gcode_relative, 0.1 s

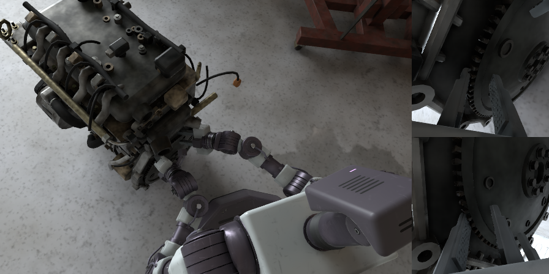R 528 132 293, 54 66 -52, -72 5 -69, 30. L 475 233 289, 76 21 -61, -44 -52 -73, 29. Camera 79 272 1416, 34 -20 -92, -32 -94 8

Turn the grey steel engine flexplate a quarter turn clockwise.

T1 G91 G1 X0.5 Y-1.1 Z-0.5 A0.6 B0.2 C-0.1 S0.4
T2 G91 G1 X0.6 Y-1.1 Z0.2 A0.6 B0.2 C0.1 S0.1
